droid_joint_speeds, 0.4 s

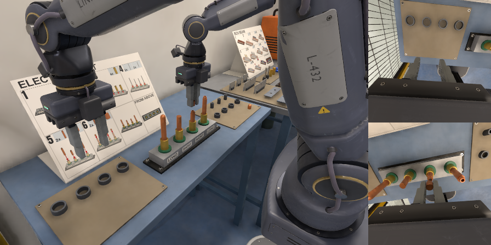R joints -35 46 -1 80 -17 66 49, 469 47 145, 0 0 -100, -10 -100 0, 15. L joints 19 18 0 86 -20 71 -13, 448 412 184, 0 0 -100, 0 -100 0, 42. Torso joints 528. Base. Camera 73 574 448, 55 -67 -50, -77 -64 0

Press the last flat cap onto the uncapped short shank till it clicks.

[0.02, 0.05, -0.01, 0.08, -0.01, -0.14, 0.01, 1.00, 0.00, 0.00, 0.00, 0.00, 0.00, 0.00, 0.00, 0.62, 0.000, 0.000, 0.000, 0.000]
